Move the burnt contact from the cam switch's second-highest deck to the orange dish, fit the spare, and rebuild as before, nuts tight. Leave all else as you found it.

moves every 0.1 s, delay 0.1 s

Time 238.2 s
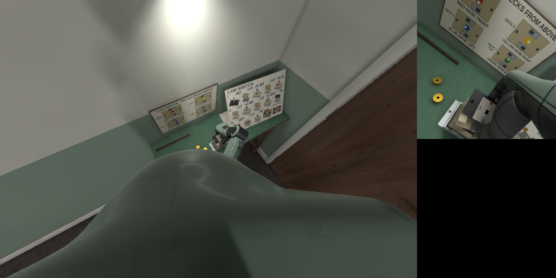C563 R522714361500600500451500587027t518525648i519587649m508554576r487552567e505660259

hold
R500499500499500500500t502518497i503482497
R500499501498500499500t502516497i503484497
R499498502497499498500t502515497i502485497
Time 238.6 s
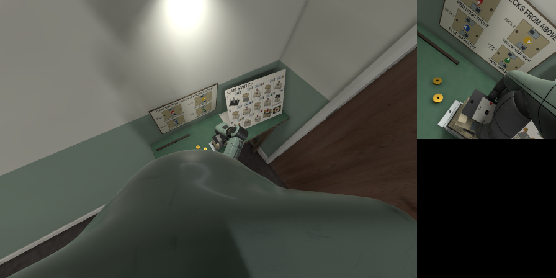C563 R522714361500600499451501587027t518525649i520587650m508554576r487552567e505660259

R498498502496499498500i501487497
R498498502495498497500t502514498i501487498
R498499502495496497500i501488498
R498499502496493498500
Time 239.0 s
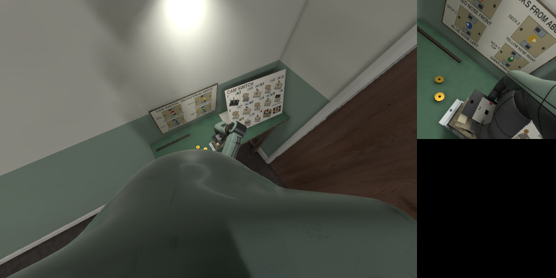C563 R521713362504600493449508586027t518525649i520587650m508554576r487552567e506660263

R498500501497489498500
R499500500499486499500
R499500499499485500500t501513497
R499499500500485500500
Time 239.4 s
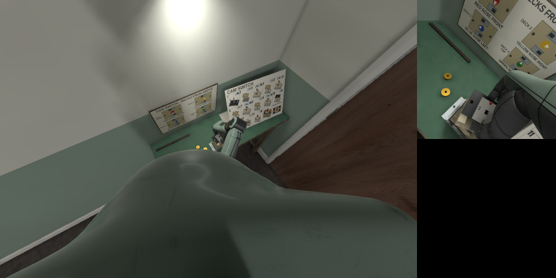C563 R521714362508599491435512575027t518525649i520587650m508554576r487552567e507658268

R499499499500484500500
R500499499500486500500
R500500499500488500500
R500499499499492500500
